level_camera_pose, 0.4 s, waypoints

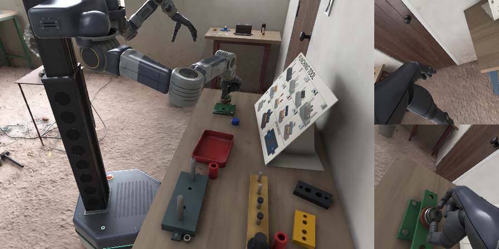R 181 534 1031, 0 100 0, 47 0 89, 18, tips 17 24 106, 17 70 108, 7 44 70, -10 40 63, -21 39 56. L -16 373 1382, 0 100 0, -99 0 -16, 96, tips 15 12 123, 21 -106 124, 4 -106 125, -13 -107 122, -28 -104 102. Base. Camera 1425, 0 55 83, 100 0 0
R545633508500600500547500589018t500500500i500500500m500500500r500500500l500500500 L496593596500600500401500484096t500500500i500500500m500500500r500500500l500500500 B500500500

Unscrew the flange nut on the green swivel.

R545633508499600500589501545017i500499500m500500503r500500503l500500503 L496593595500600500401500484096
